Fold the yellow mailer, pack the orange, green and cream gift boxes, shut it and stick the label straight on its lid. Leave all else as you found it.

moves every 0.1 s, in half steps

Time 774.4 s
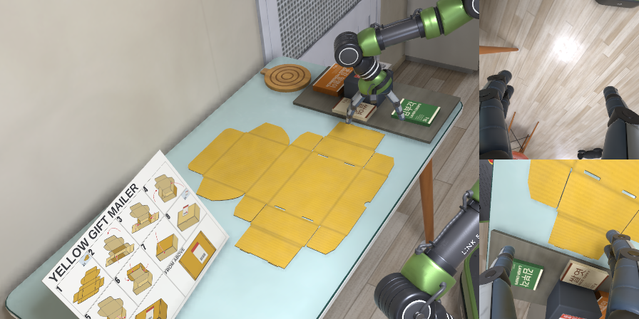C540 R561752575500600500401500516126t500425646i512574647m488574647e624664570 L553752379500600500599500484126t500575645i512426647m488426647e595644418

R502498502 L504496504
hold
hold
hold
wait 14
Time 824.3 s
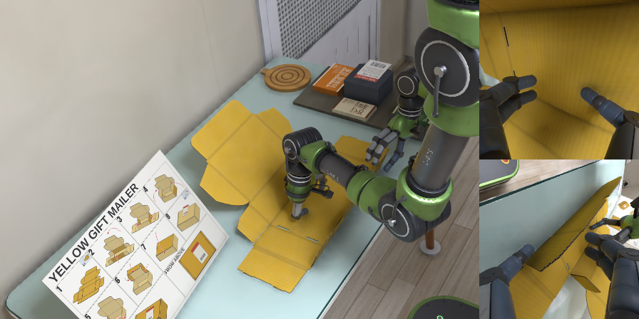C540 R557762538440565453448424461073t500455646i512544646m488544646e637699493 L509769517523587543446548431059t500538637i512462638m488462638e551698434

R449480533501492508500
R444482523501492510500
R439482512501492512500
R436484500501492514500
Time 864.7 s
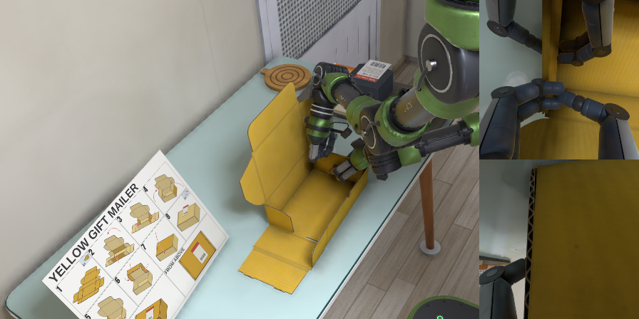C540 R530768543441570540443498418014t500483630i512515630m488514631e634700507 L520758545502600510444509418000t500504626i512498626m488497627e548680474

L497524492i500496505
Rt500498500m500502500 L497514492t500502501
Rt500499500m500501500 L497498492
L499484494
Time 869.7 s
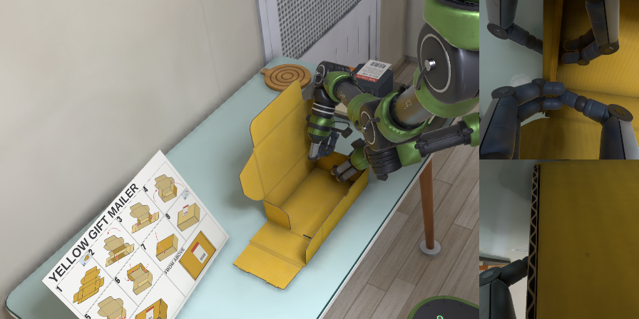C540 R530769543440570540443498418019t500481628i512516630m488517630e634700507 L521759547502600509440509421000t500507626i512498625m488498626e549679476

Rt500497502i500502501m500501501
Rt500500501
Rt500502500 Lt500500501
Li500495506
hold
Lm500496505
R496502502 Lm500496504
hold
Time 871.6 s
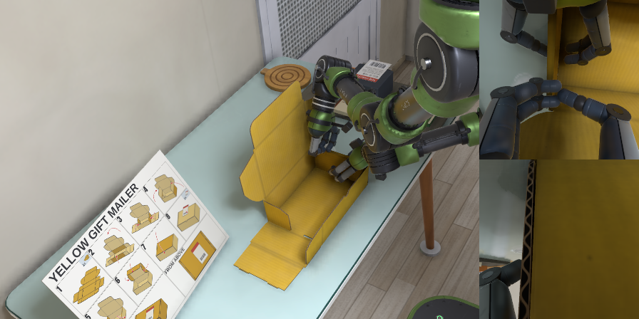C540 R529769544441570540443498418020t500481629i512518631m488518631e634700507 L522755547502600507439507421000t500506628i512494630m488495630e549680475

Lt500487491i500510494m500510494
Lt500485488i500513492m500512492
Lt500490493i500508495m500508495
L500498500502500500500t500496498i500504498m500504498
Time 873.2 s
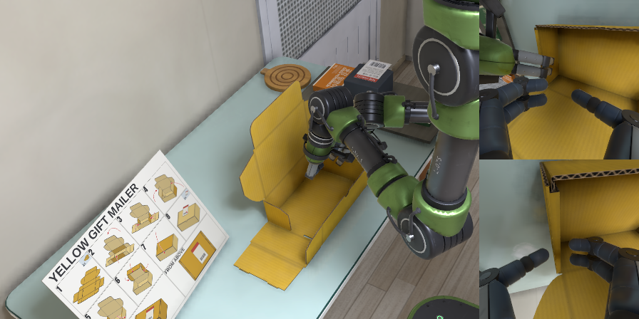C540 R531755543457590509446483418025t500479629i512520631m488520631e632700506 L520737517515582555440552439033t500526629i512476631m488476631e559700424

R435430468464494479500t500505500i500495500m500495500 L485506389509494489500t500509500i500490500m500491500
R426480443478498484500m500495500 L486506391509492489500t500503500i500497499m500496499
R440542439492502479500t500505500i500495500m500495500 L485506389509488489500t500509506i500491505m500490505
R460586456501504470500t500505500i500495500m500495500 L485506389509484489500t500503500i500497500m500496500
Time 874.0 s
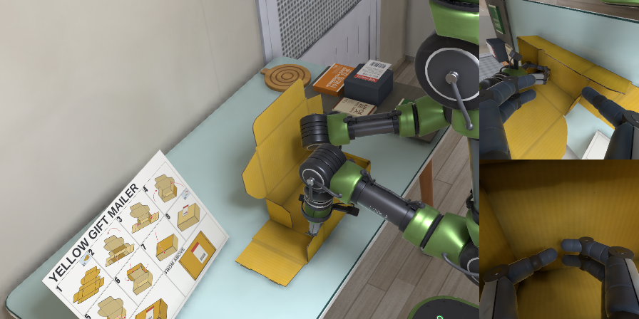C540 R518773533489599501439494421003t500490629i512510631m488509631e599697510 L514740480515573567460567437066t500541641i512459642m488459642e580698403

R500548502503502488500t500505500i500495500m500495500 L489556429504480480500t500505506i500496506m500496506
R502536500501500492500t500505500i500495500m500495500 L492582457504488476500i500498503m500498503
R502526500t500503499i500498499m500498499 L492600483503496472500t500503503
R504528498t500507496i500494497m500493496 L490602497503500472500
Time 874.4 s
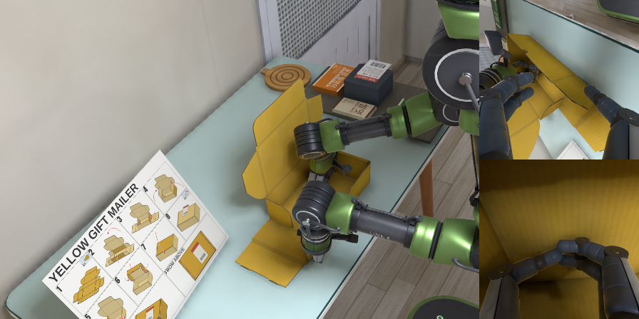C540 R518777534493600502439498421000t500495627i512506629m488505630e592694510 L513754473521568570475573437073t500545645i512456646m488456646e583698406

R504528500500500498500t500512491i500489494m500489492 L473572507502500480500t500500501m500500501
Rt500513491i500488495m500488493 L453536517501500490500
Ri500490497 L444508525504502500500
Rt500509494 L445498537506506503500
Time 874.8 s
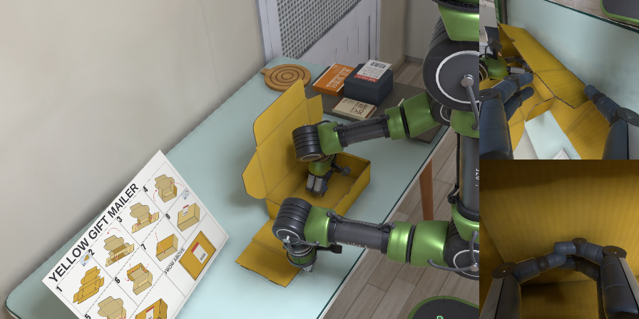C540 R517778533494600502439498421000t500500623i512502625m488501626e591694510 L505761475526564572480576439072t500545645i512456646m488456647e574700411

Rt500509495m500492497 L454498547509508505500
L463498556511510507500
L476498563513510507500
L486498562513508505500
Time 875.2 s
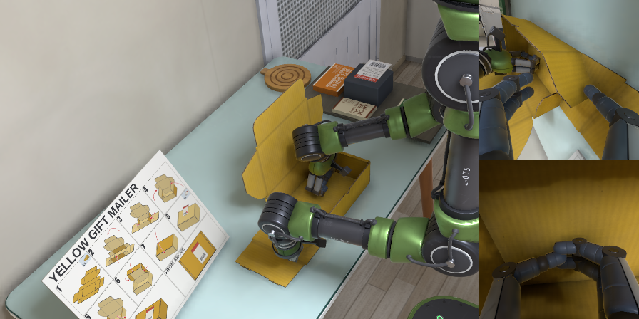C540 R517777533494600502439498421000t500500623i512502625m488502626e591694510 L499760484528561574473579445072t500545645i512456646m488456647e565701415

L494500545508506503500
L498500524
hold
L500498504
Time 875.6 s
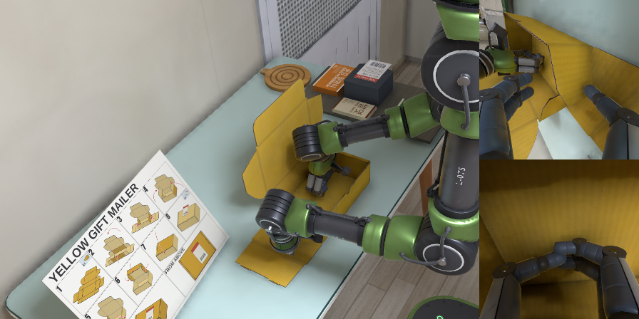C540 R517777533494600502439498421000t500500623i512502625m488502626e591694510 L499760488529559575472581448073t500545645i512456646m488456647e563701416

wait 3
L500500504
L501500506
Lt500499500
hold
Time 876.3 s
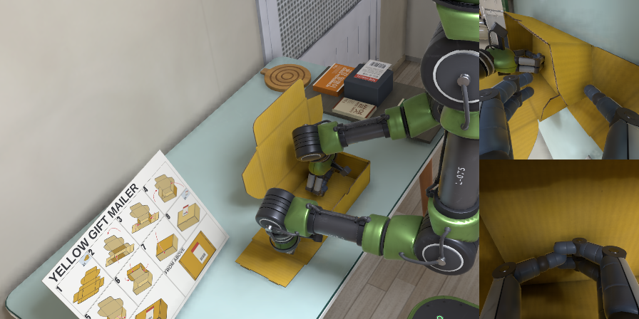C540 R517777533494600502439498421000t500500623i512502625m488502626e591694510 L499760489529559575472581448073t500545645i512456646m488456647e563701416

hold
L508500523504504502500
L516500545508508503500
L528500560510510503500
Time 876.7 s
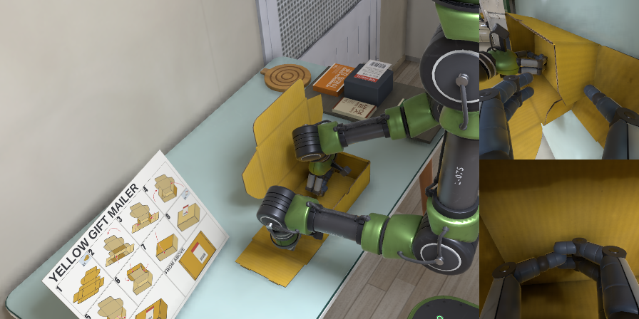C540 R517777533494600502439498421000t500500623i512502625m488502626e591694510 L500760493531557576469582451072t500545645i512456646m488456647e562701417

L536500561510510501500
L547500552508510501500
L554500543508512501500
L561500530508512501500
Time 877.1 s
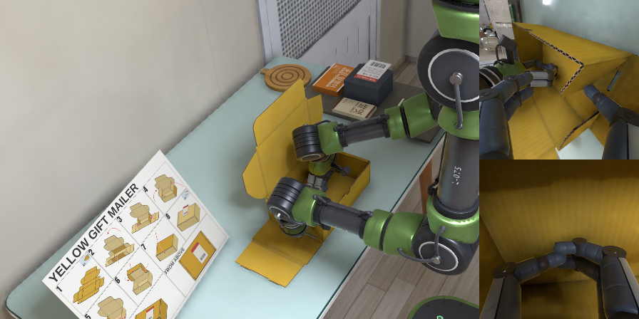C540 R517777533494600502439498421000t500500623i512502625m488502626e591694510 L508760501535554577466584457072t500545645i512456646m488456647e563701416

L564500520510512499500
L563500508508510499500t500499500
L558500500506508499500
L540500498504504500500
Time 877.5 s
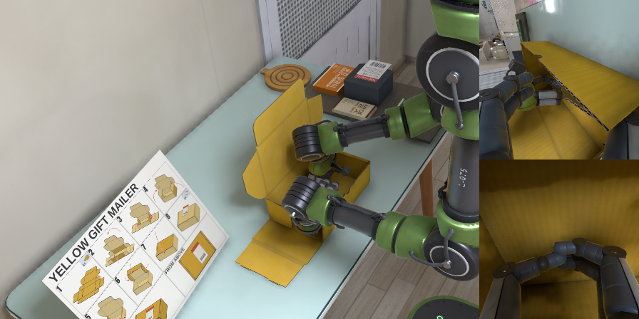C540 R517777533494600502439498421000t500500623i512502625m488502626e591694510 L518760503540550577464585463072t500545645i512456646m488456647e567700413

hold
hold
L494500503
L458500500496494500500
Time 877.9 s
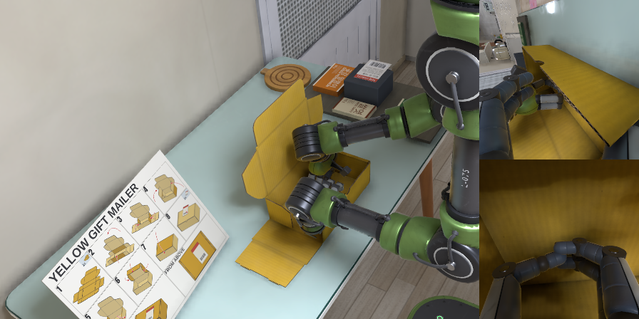C540 R517777533494600502439498421000t500500623i512502625m488502626e591694510 L519760502540550577464586464072t500545645i512456646m488456647e568700411

L417498494490488499500
L397500474486482499500
L403500451484482500500
L430502436484482500500
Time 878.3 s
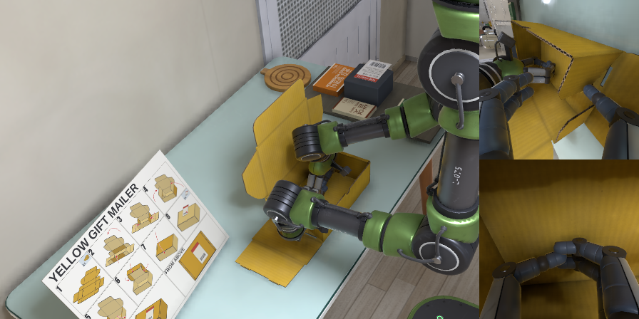C540 R517777533494600502439498421000t500500623i512502625m488502626e591694510 L503760497533555577468583454072t500545645i512456646m488456647e562701416

L451498432486486499500t500501500
L454492436490492499500
L444486441490498501500t500497496i500504496m500503496
L430490444484504506500t500495500i500504500m500504500
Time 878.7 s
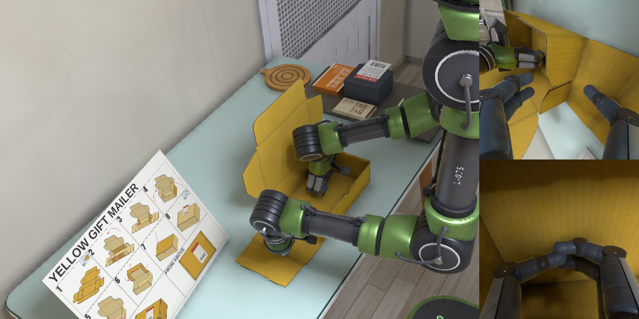C540 R517777533494600502439498421000t500500623i512502625m488502626e591694510 L494759485529560575470580448068t500543644i512458645m488458645e561701417

L429500447475510510500t500498497i500503496m500503496
L429510451465516513500t500496493i500504493m500504493
L431518454459518516500t500496491i500503493m500507488
L433524454456520518500i500504493m500503493
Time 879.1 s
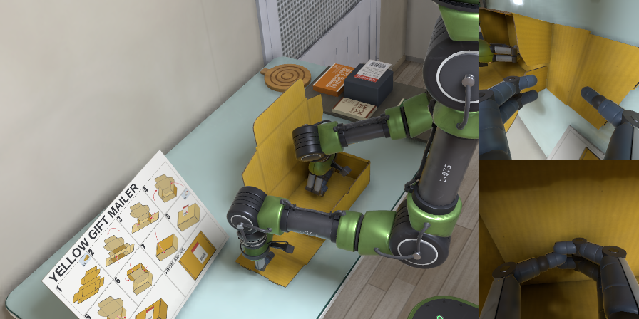C540 R517777533494600502439498421000t500500623i512502625m488502626e591694510 L482761476530575559460566437057t500538637i512463638m488465637e552700421

L436530456456520520500t500496493i500504493m500503493
L444542463460518518500t500495493i500505493m500504495
L455552472467514513500t500495495i500504495
L474542484479508508500t500497499i500502499m500502499
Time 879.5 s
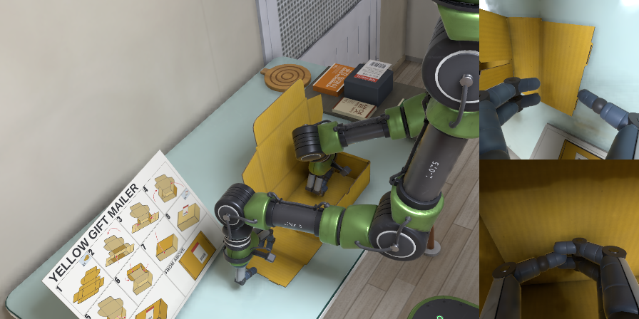C540 R517777533494600502439498421000t500500623i512502625m488502626e591694510 L472769469528588538448547429047t500533630i512468631m488469631e544699425

Lt500493498i500505498m500505498
Lt500499499i500501499m500502499
Lt500495497i500504498m500504498
Lt500503500i500499500m500498500
Lm500498501
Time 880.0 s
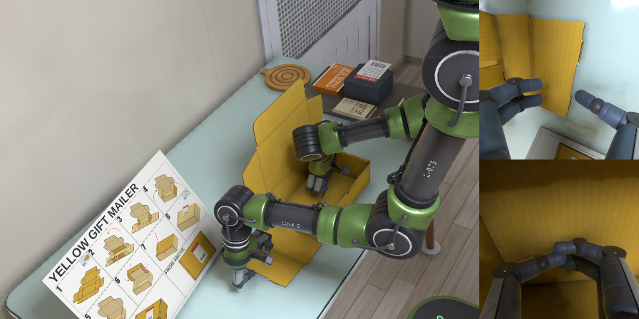C540 R517777533494600502439498421000t500500623i512502625m488502626e591694510 L471770468527590535447544428040t500529628i512471630m488472629e543698426

Lt500503501i500498501
L503506506500502500500
L506514516
L508520521500504500500
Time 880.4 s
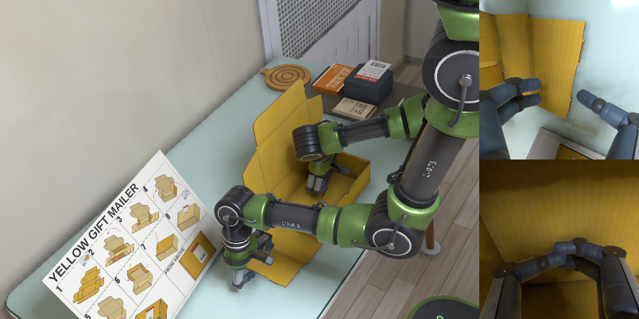C540 R517777533494600502439498421000t500500623i512502625m488502626e591694510 L472771469527590535446544428044t500531629i512470631m488470631e542698426

L510520523
L512514521
L514508519
L513504515506500497500
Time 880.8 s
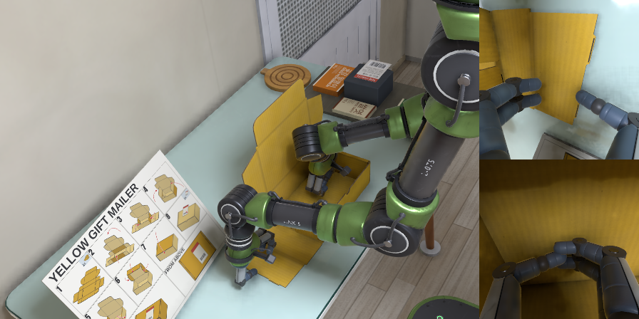C540 R517777533494600502439498421000t500500623i512502625m488502626e591694510 L473774472527590534445544429044t500531628i512470631m488470631e542698427

L509502511515500489500t500502502
L507500505524500480500
L504500502530500475500
L502502502532500475500t500499502
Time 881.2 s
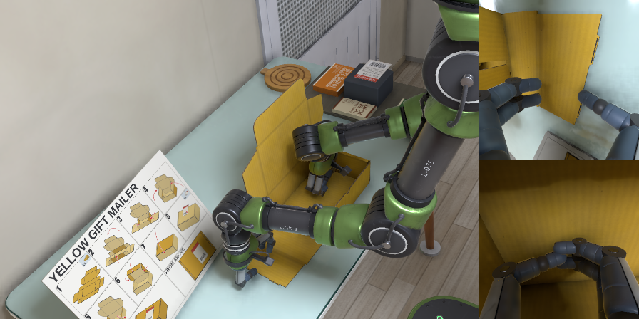C540 R517777533494600502439498421000t500500623i512502625m488501626e591694510 L473772472534584543449555434046t500533628i512470631m488470631e540697426

L502502502532500475500
L504500504526500479500t500499503
L507496505519500484500
L511494509
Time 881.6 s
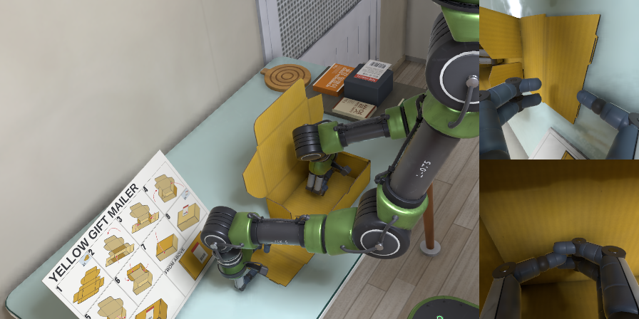C540 R517777533494600502439498421000t500500623i512502625m488501626e591694510 L472771472542572555456569443045t500532629i512470631m488470631e536696425

L513492511507500493500
L513488513509500493500
L511484511509500491500
L511480509511500491500t500494500
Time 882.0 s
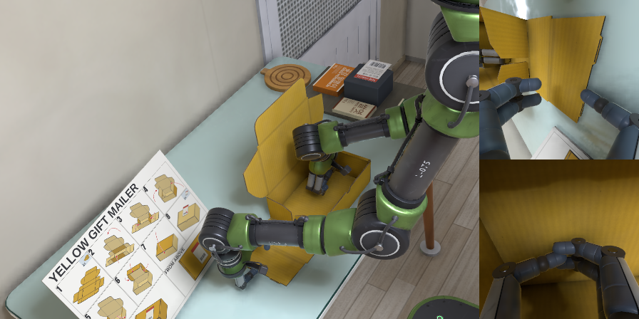C540 R517778534494600502439498421000t500500623i512501624m488500626e591694510 L473769473544569557458572445051t500537632i512470631m488470631e536696425

L509474509511500491500t500492499
Rm500493497 L513468513t500490498
L518460520t500490497
L525456530500500498500t500490497
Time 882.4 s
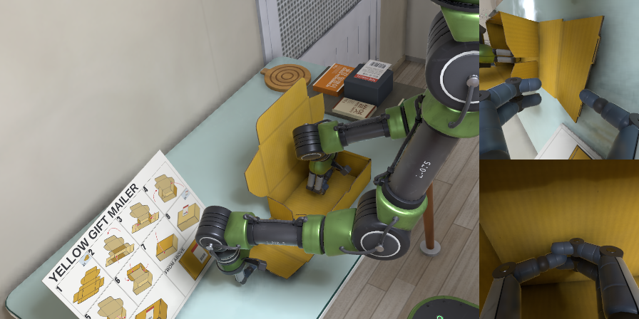C540 R517778534494600502439498421000t500500623i512499624m488500625e592694510 L474763473546566560460575448048t500534630i512470631m488470631e536697425

L532458537498500500500t500491498
L536464543496500502500
L539472547494502503500
L539480547496502502500t500500502
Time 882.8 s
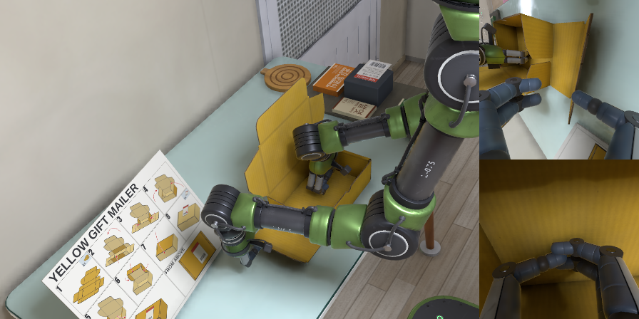C540 R517778534494600502439498421000t500500623i512499624m488500625e591694510 L477757478544568558459573446038t500525627i512470631m488470631e540698425

L538484545500502498500t500504503
L536490543504500496500t500507504
L532496539506500495500t500509504
L527502530506500495500t500510504
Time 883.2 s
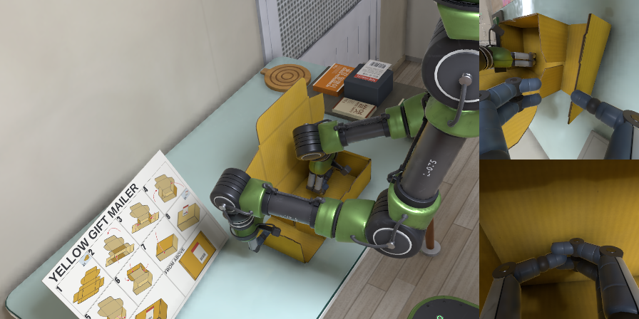C540 R517778534494600502439498421000t500500623i512499624m488500625e591694510 L483753486545569557458573446037t500524627i512470631m488470631e543698426

L518504518t500511504
L502504500502500498500t500512505
L484506477500500500500t500513505
L470508459498500500500t500514505
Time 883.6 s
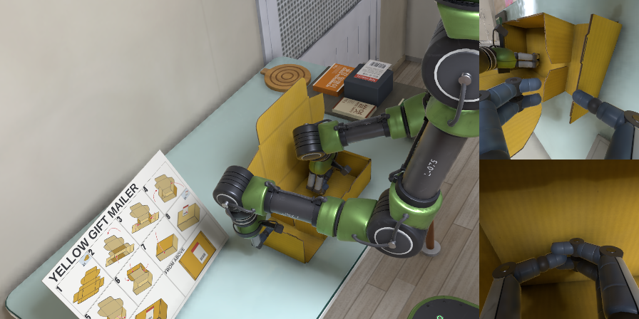C540 R517778534494600502439498421000t500500623i512499624m488500626e591694510 L484753487545568558458573446039t500526628i512470631m488470631e543698426

L463512449t500515504
L461516448t500515504
L463516449t500514503
L463524449t500513503i500497501m500497501
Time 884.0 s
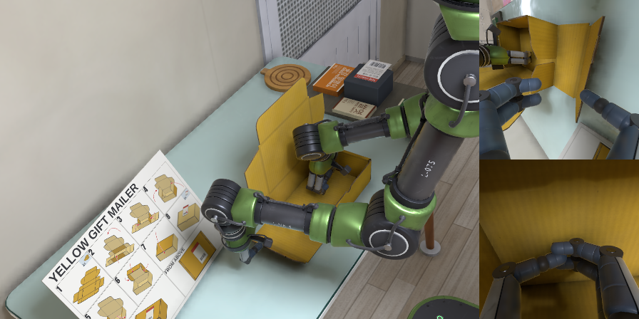C540 R517778534494600502439498421000t500500623i512499624m488500625e591694510 L477755478545568557458573446052t500539632i512470631m488470631e540698425

L461538448t500504501
L473548446t500498503i500495505m500494505
L497548450t500495502
L514540462t500497505i500495507m500495507
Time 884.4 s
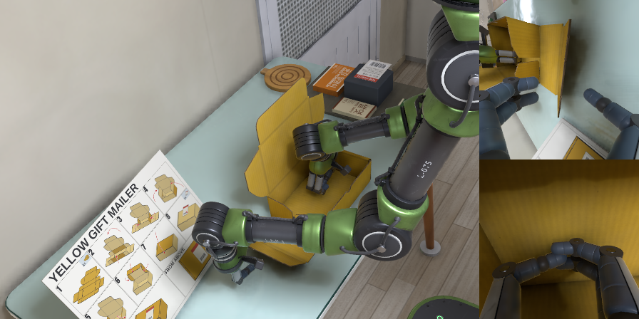C540 R517778534494600502439498421000t500500623i512499624m488500625e591694510 L472761470545568558459574446059t500542634i512466633m488465634e536697424

L521532484
L514520501
L509512505
hold
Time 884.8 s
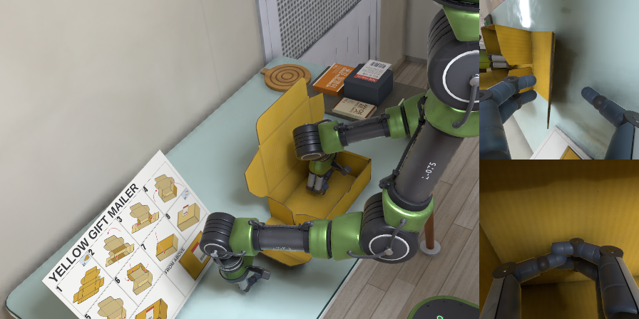C540 R517778534494600502439498421000t500500623i512499624m488500625e591694510 L475766467545568558459573446061t500540638i512462639m488462639e539697423

hold
hold
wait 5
L520500522t500501502i500498502m500498502
L540500544500498500500
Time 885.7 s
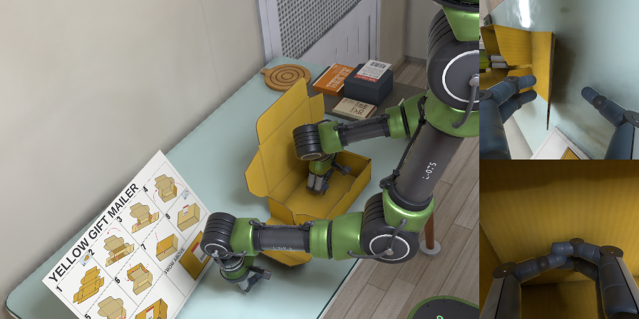C540 R517778534494600502439498421000t500500623i512499624m488500625e591694510 L476766468545568558459573446062t500540638i512461639m488461640e539698423

L552500557t500501502
L546498558t500503503i500498503m500498503
L539496552502500500500t500502503
L535490547504498498500t500503504i500497505m500497505
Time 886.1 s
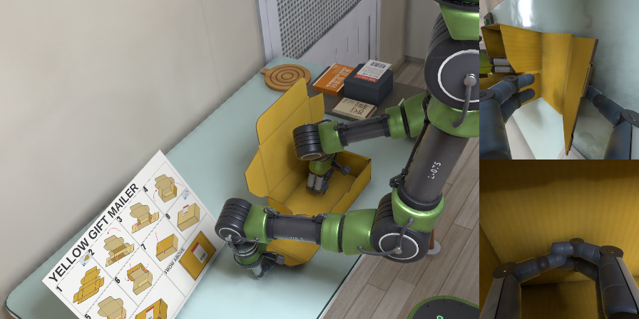C540 R517778534494600502439498421000t500500623i512499624m488500625e591694510 L484766478545568558459573446068t500543642i512458643m488458643e545699424

L527472534512488497500t500503504i500497504m500497504
L518454522520476496500t500504503i500497503m500497503
L514440517526464496500t500505502i500496501m500496501
L512436517528458495500
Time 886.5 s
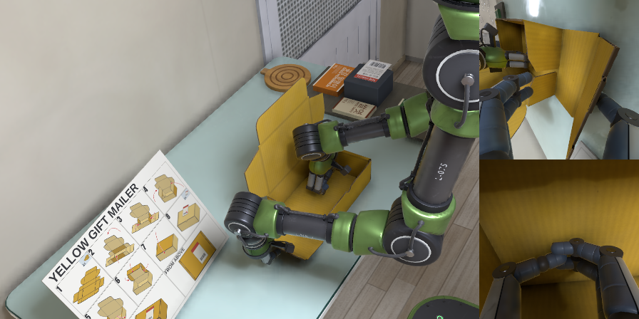C540 R517778534494600502439498421000t500500623i512499624m488500625e591694510 L487760483538562568466578448078t500549646i512454647m488454647e551700421

L516434521527456493500t500505500i500495500m500495500
L517436527525454494500t500504500i500495500m500494500
L519440530525452492500t500504500i500495500
L521446534523448492500
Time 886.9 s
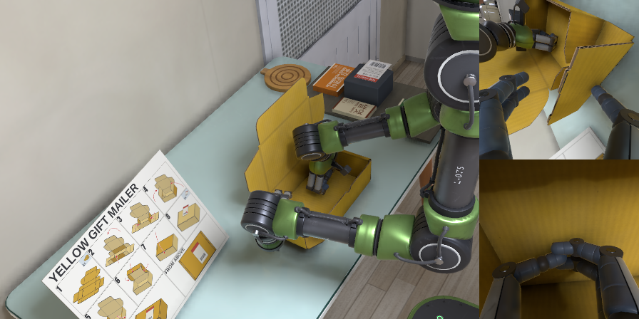C540 R517778534494600502439498421000t500500623i512499624m488500625e591694510 L489748487519550585483587453091t500557645i512449647m488449647e562701417

L526454536521448492500t500499500
L528464538520446494500t500497501
L532474539520448496500t500496501
L532482539518450498500t500495500i500502500m500502500
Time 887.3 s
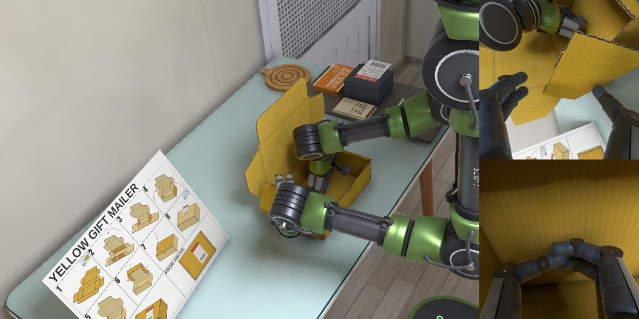C540 R517778534494600502439498421000t500500623i512499624m488500625e591694510 L493741493492540591499592460093t500557646i512447647m488448647e574700411

L529494529520452502500t500493500i500505500m500505500
L524508520525454508500t500485500i500511500m500511500
L521526508528458515500t500476500i500518500m500517500
L520540500528462521500t500476498i500517499m500517499
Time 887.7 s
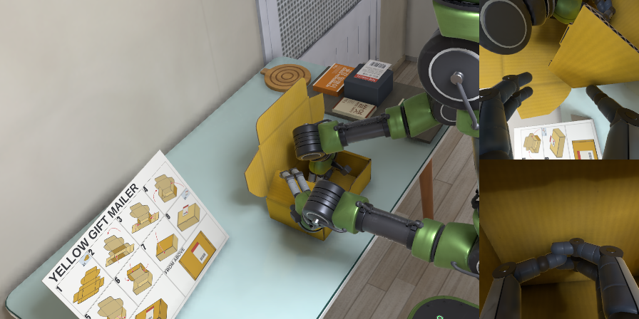C540 R517778534494600502439498421000t500500623i512499624m488500625e591694510 L496741497466527590505596473070t500544646i512457647m488457647e583697401

L522548496523466528500t500502500i500498500m500498500
L522546496517468533500t500512500i500492500
L520536500511472531500t500519501
L520532504506474524500t500521501m500496500
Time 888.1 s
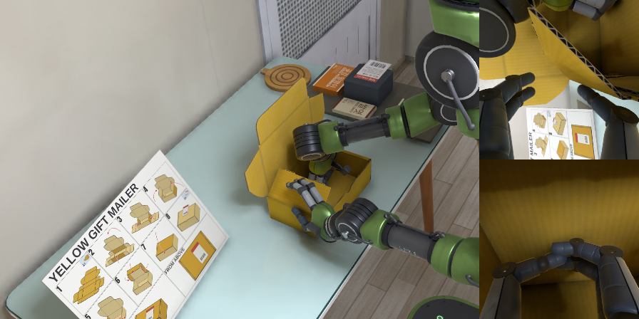C540 R517778534494600502439498421000t500500623i512499624m488500626e591694510 L499748495445510583492598483067t500541645i512457647m488457647e584695392

L515518509506474520500t500513500i500499500
L513516507506470520500t500507499
L511516507506468520500t500502499i500503496m500503496
L505512510504474518500t500496500i500504495m500504495
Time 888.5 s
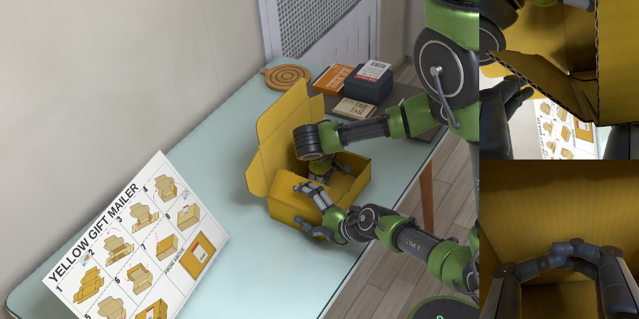C540 R517778534494600502439498421000t500500623i512499624m488500626e591694510 L501751496431500573483597484078t500551645i512457646m488456646e575696389

L497512512501482512500t500492497i500505493m500505493
L491512515499492508500t500488491i500504493m500504493
L487512515498496504500t500492501i500505498m500505498
L487510515t500484500i500511496m500511496
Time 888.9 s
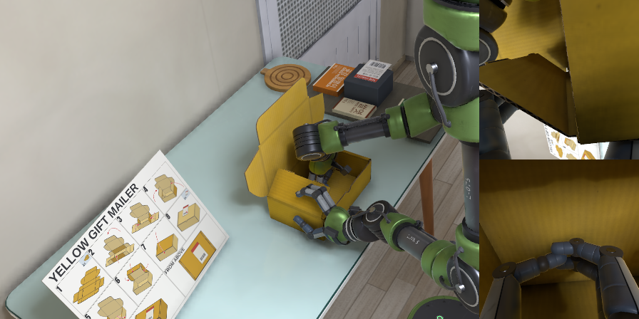C540 R517778534494600502439498421000t500500623i512499624m488500626e591694510 L500753497426496567479596482063t500543640i512463638m488463638e571697392

L487508513t500480498i500514494m500514494
L489506513498500502500t500476494i500515493m500515493
L489502515t500475491i500513494m500513494
Lt500482494i500508497m500506497
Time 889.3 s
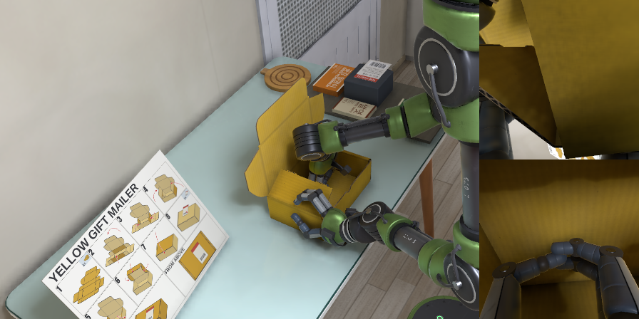C540 R517778534494600502439498421000t500500623i512499624m488500625e591694510 L498755497426496567478596481033t500527640i512477633m488479632e571698394

L499496512500502502500t500487483i500509493m500507494
Lt500495486i500505495m500502496
Lt500500490i500501498m500498499
Lt500492496i500511500m500508501
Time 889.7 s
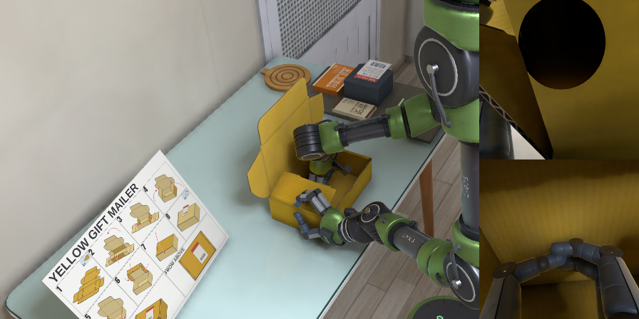C540 R518778534494600502439498421000t500500623i512499624m488499625e592694510 L498755498426496567477595481023t500523628i512482628m488483628e571698395

Lt500492499i500509501m500507501
Lt500493500m500507501
Li500506499
L503498508496498502500t500496499i500505499m500500501
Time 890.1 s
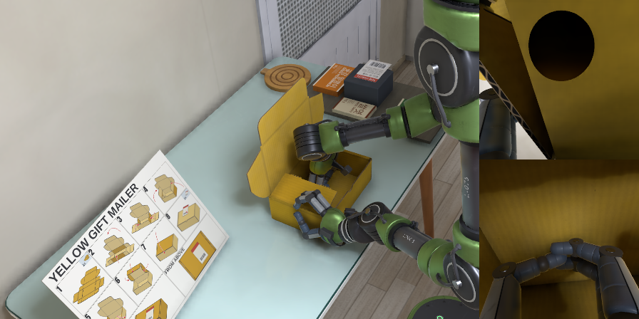C540 R518778534494600502439498421000t500500623i512498624m488499625e592694510 L498755498426496567477595481017t500522630i512485631m488490629e571698395

L507498509481494514500i500504499m500499501
L511498513462492528500
L513500515448492539500t500496499
L514502517444492542500t500496499
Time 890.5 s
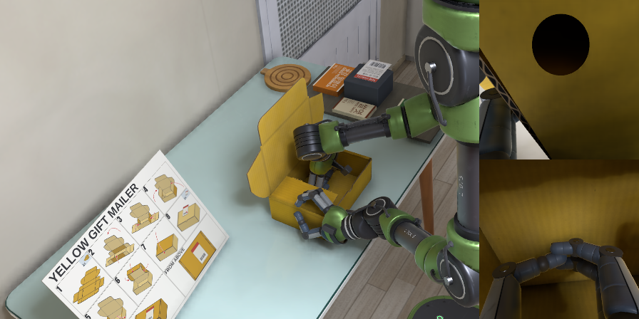C540 R518778534494600502439498421000t500500623i512498624m488499625e592694510 L499755499424498565466587465019t500523631i512485632m488489630e568698397

L512508517443496536500m500499500
L508512515444498527500t500496498i500502499
L505518514445504517500t500498499i500501500
L503522512446508507500t500500499i500499500
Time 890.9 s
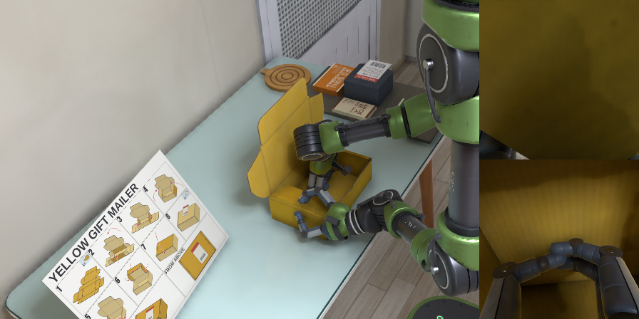C540 R518778534494600502439498421000t500500623i512498624m488499625e592694510 L500756500424503564454567442020t500524631i512485632m488488630e565699402

L501526508446512499500t500502500i500498500m500498500
L498526504443514493500t500500499i500500499m500499500
L496524502445514493500t500500499i500500499m500498500
L496522500447510493500t500502499i500499499m500497500
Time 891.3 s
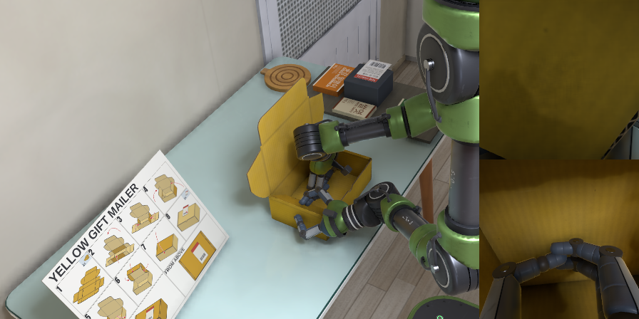C540 R518778534494600502439498421000t500500623i512499624m488499625e592694510 L500760501430526566448543427026t500527631i512481633m488487630e565700402

L496520498451508495500m500497500
L496518498451508495500t500497498i500503497m500501500
L496518496453508492500t500493497i500506497m500503499
L496516496453506490500t500489496i500510496m500506498
